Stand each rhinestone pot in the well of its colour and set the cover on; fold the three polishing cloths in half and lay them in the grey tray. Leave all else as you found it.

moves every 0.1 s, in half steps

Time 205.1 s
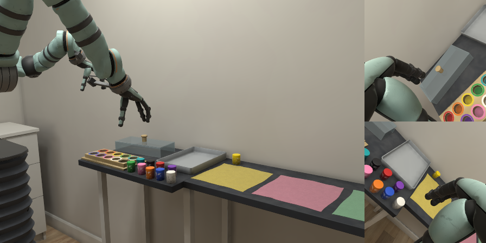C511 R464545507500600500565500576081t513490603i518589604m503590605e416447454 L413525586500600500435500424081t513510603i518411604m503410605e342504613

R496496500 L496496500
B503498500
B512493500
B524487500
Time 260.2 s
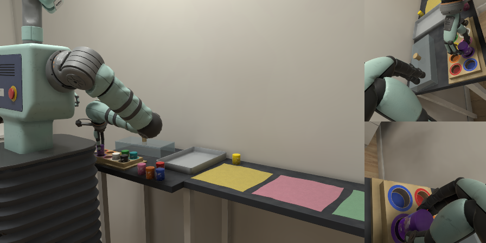C511 R410591607500600500488500599026t513519605i518558605m504558606e472555539 L366548638500600500400500509081t513510603i518411604m503410605e296554619

R501508498
R499508497
R499508497
R499508497
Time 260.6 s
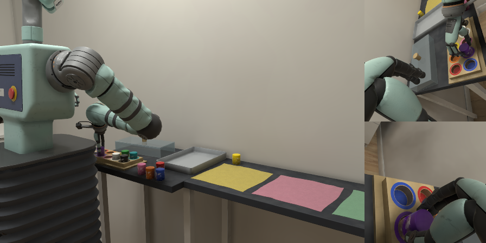C511 R410594608500600500488500599026t513519605i518558605m504558606e472556538 L366548638500600500400500509081t513510603i518411604m503410605e296554619

R501508498
R502508497
R500506496
hold
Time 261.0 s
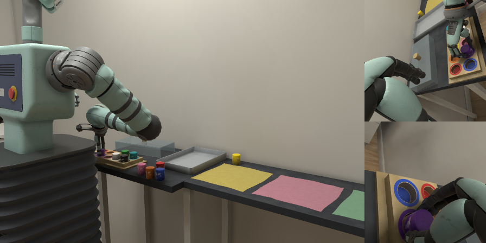C511 R411596607500600500488500599026t513519605i518558605m504558606e472556537 L366548638500600500400500509081t513510603i518411604m503410605e296554619

hold
hold
Rt500506499i500497499m500498499
Rt500501500i500499500m500499500
Rt500499500i500501500m500501500
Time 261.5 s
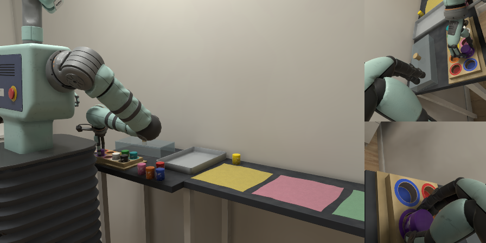C511 R411596607500600500488500599028t513518605i518558605m504559606e472556537 L366548638500600500400500509081t513510603i518411604m503410605e296554619

Rt500498500i500502500m500502500
Rt500498500i500503500m500503500
Rt500497500i500503500m500503500
Rt500493500i500508500m500508500
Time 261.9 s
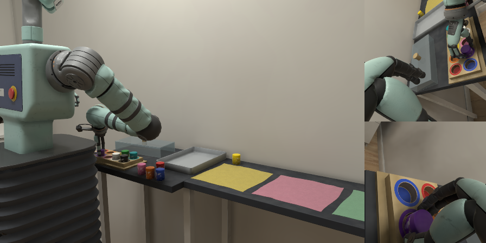C511 R411596607500600500488500599033t513516605i518561605m504562606e472556537 L366548638500600500400500509081t513510603i518411604m503410605e296554619

hold
Rt500496500
hold
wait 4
R501490498
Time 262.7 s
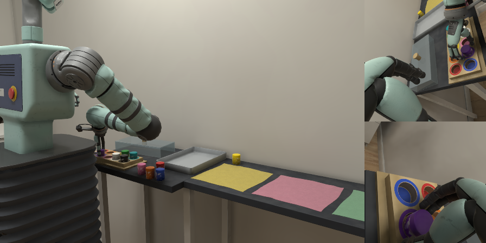C511 R411596607500600500488500599045t513510605i518568605m504569606e472556537 L366548638500600500400500509081t513510603i518411604m503410605e296554619

R501480498
R499470497
R499460497
R503452495
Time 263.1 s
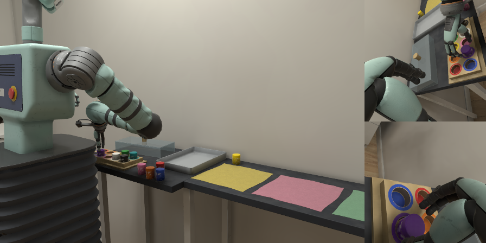C511 R411592607500600500488500599045t513510605i518568605m504569606e472555539 L366548638500600500400500509081t513510603i518411604m503410605e296554619

R513450489
R532460477501498498500
R548476466500494500500
R558488460500494500500
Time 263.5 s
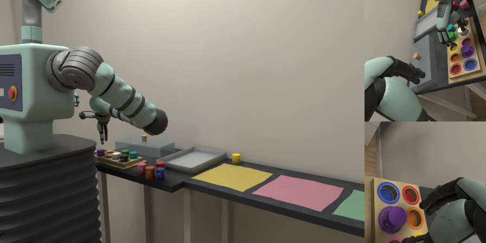C511 R417582603500600501486499599045t513510605i518568605m504569606e479551535 L366548639500600500400500509081t513510603i518411604m503410605e297554619

R560496457498494499500e550476446
R559498458498494499500e550472443
R560498461500494500500
R561498459500494500500
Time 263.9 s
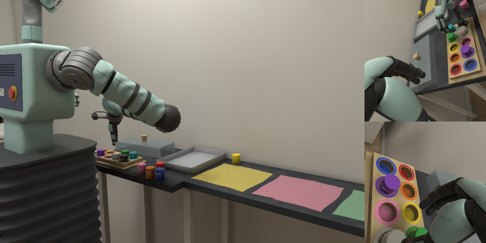C511 R431582595500600501481499598045t513510605i518568605m504569606e490546522 L366548638500600500400500509081t513510603i518411604m503410605e297554619

R559498458500494500500
R559498458498496499500
R561498459498496499500
R561498459500494500500
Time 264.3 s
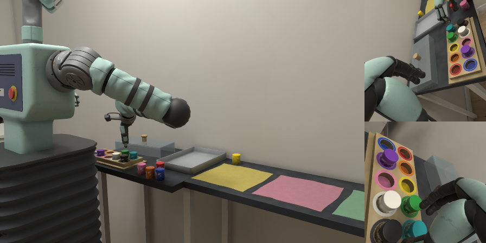C511 R442582587501600500478500598045t513510605i518568605m504569606e497539506 L366548638500600500400500509081t513510603i518411604m503410605e297554619

R559498458500494500500
R559498458500494500500
R559498458500494500500
R561498459500494500500
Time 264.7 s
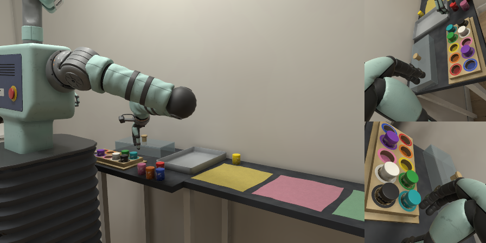C511 R457582577501600501473499596045t513510605i518568605m504569606e501529491 L366548638500600500400500509081t513510603i518411604m503410605e297554619

R560498461497494501500
R558498460497496501500
R558500460500496500500
R556510461500494500500
